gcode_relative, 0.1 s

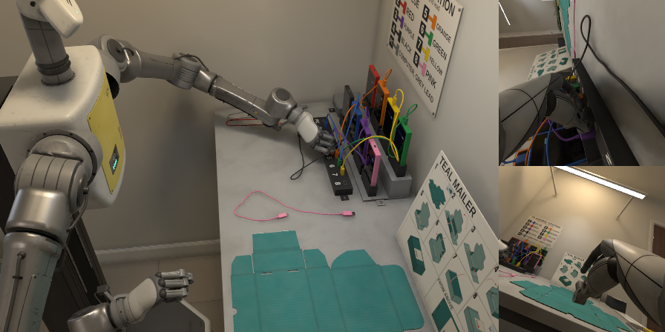R 276 -237 100, 84 31 -44, 47 -2 88, 9, tips 17 33 122, 18 68 124, 7 47 81, -11 44 71. L 734 302 39, 85 0 -53, -3 100 -3, 1, tips 18 -40 123, 19 -65 124, 7 -49 68, -12 -47 60. Base. Camera 399 -912 1025, 3 76 -65, 100 -8 -4

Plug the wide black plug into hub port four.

T1 G91 G1 X-0.4 Y0.0 Z0.1
T2 G91 G1 X-0.5 Y0.2 Z3.2 A0.0 B0.0 C0.0 S0.4
